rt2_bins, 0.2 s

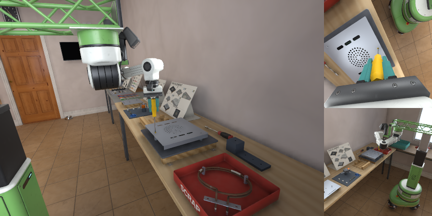R 557 102 228, 0 1 -100, -96 28 0, 27. Base. Camera 291 -669 479, 36 89 -29, 92 -39 -5

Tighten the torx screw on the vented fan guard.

0 128 128 126 128 127 169 255 128 128 128
